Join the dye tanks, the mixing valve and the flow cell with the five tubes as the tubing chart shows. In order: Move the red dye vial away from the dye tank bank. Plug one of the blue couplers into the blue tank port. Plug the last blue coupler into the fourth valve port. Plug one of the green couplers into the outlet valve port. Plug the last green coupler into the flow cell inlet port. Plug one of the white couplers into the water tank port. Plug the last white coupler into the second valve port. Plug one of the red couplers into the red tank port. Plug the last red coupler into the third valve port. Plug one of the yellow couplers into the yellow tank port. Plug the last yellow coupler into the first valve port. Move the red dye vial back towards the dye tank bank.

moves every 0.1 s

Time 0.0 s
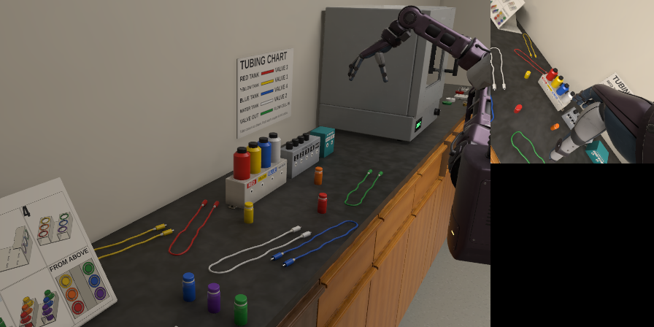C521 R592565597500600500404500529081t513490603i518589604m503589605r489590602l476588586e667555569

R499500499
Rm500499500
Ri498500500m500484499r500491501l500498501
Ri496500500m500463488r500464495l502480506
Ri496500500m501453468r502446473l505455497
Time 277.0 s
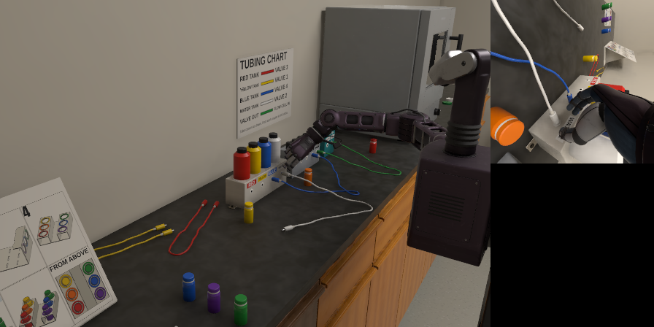C521 R540644624454575548444517419030t513518604i520561605m505561605r492534555l482532550e631602595

R498508499t501515497i499493499m500493498r500500499l500501499
R497513500t500505500i500498500m500498500r500500501l500501500
R496515500t502517495i499491498m500491497r500500499l500500499
R497515501t500501500i500499500m500499500r500500501l501500500
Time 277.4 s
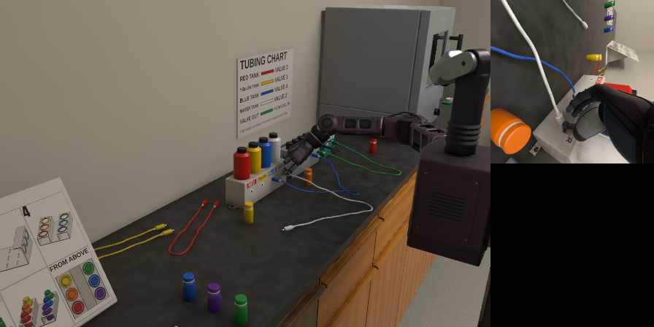C521 R539649624454575548444517419011t514531602i519554604m505554603r492534555l482533549e629604595

R497514501t499493502i501501501m501501501l500500501
R498511500500501500500
R498505499
Ri500501500
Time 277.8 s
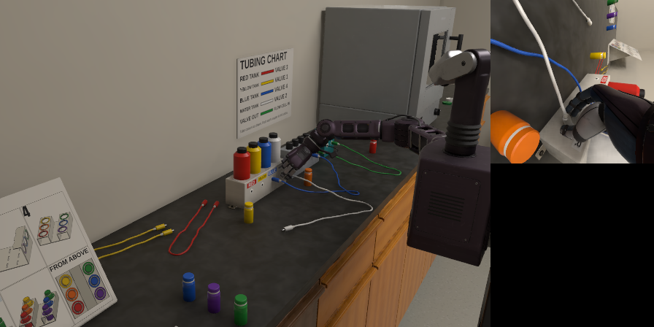C521 R538652625455575548444517419023t512522605i520557605m506557605r492534556l482533550e628606595

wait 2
Rt501507500i500495500m500496500
hold
Ri500495500m500495500
Rt500506500i500495500m500495500
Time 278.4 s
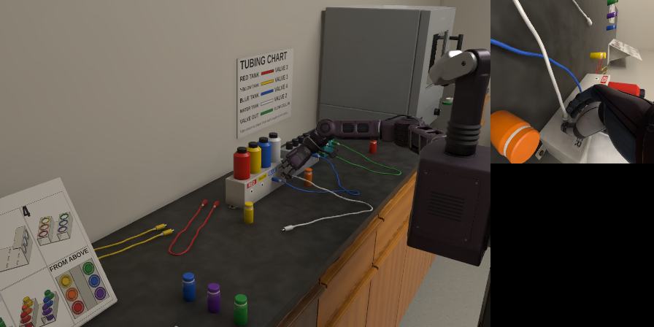C521 R538652625455575548443517419014t513527605i520553605m506553605r492534556l482533550e627606595

Rt500501499i500495500m500495500
Ri500495500m500495500
Rt500503499i500498499m499500500
Rt502520494i498492497m499494497r500500499l501500499
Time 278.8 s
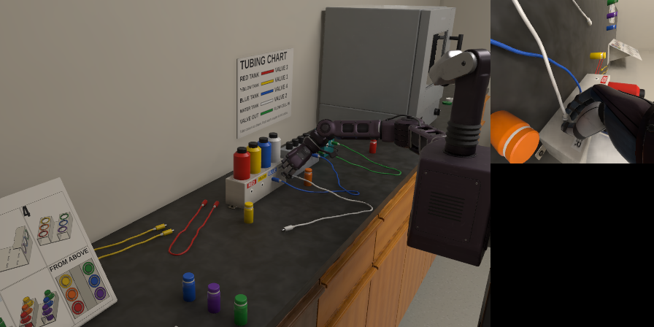C521 R538652625455575548444517419010t513527605i520549606m506549605r492534556l482533550e627606595

Rt504534484i497486493m499488492r500500497l501500498
Rt506541475i496480490m499482489
Rt506539476i496479490l500500498
Rt506538476m498481489r500500498l500500498
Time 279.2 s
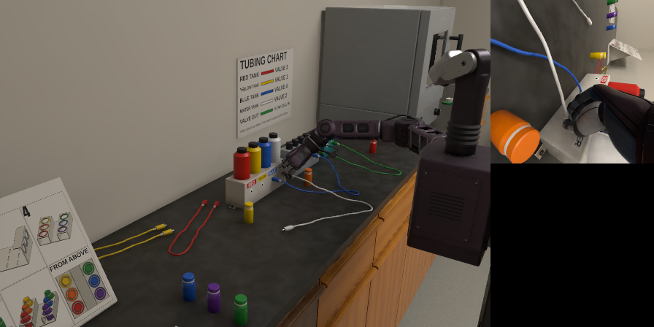C521 R538652625455575548443517419006t512531604i520550605m505550605r492534553l482533548e628606595

R500499499r500500498
Ri496478489r500500498l501500498
R500499499
Rt506536477m498480488r500500498l500500498
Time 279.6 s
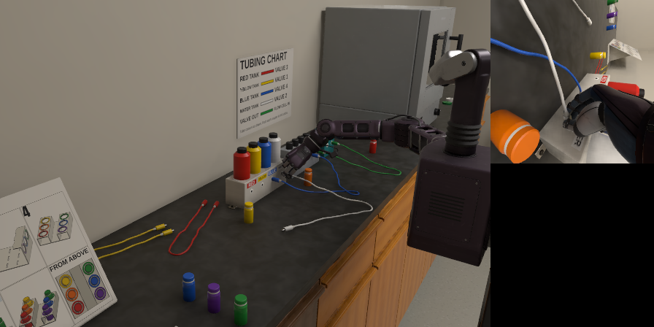C521 R538652625455575548443517419006t512532604i521550606m506550605r492534551l482533546e627606595

hold
hold
R497500500r500501498l500501498
R495501502
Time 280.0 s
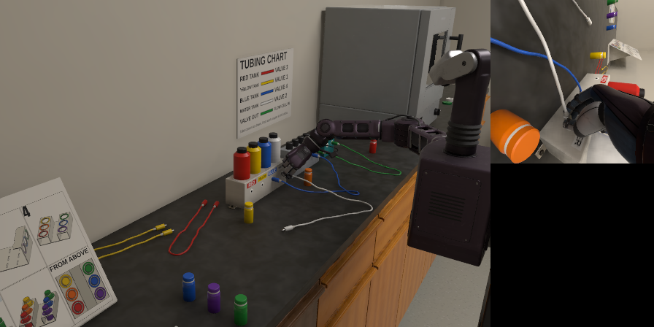C521 R538652625455575548444517419006t513532604i522550605m506550605r492534549l482534544e627606595

R493502504
R491502505
R490502506t506536478r500501499l500501499
R491502505
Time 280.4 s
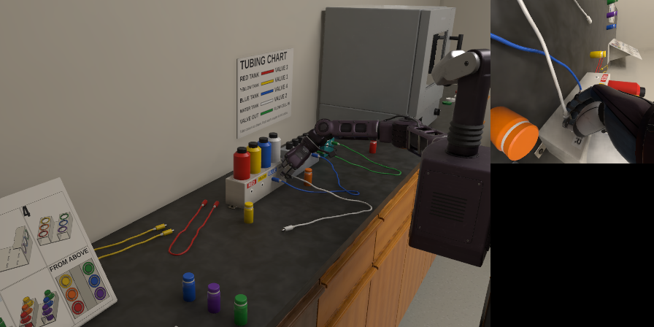C521 R537652626455576547444517419006t514532604i522550606m506550605r492535547l482535543e625607595

hold
R492503504
Rt505537476i494480490m498481489r499501500
R492504505
R493503505
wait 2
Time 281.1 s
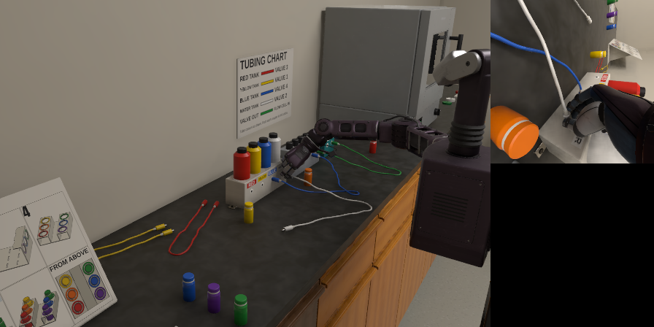C521 R537652626455576547444517419006t514532604i521551606m506550605r491536547l482535542e624607595

R492502504
R495502502
R498501499
R499500498
